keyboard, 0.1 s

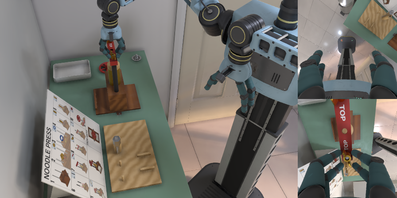R -147 740 1016, 0 100 -2, 99 0 12, 22, tips 18 -21 131, 19 17 130, -19 20 130, -19 -17 130. L 246 611 633, 0 100 0, -70 0 71, 112, tips 19 66 131, 19 -66 131, -19 -66 131, -19 66 131. Base. Camera 1083, 1 71 71, 100 -1 0

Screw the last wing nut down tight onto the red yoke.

R> x22 thumb 0 13 -6 index 0 -18 -11 middle 0 -19 -11 ring 0 18 -11
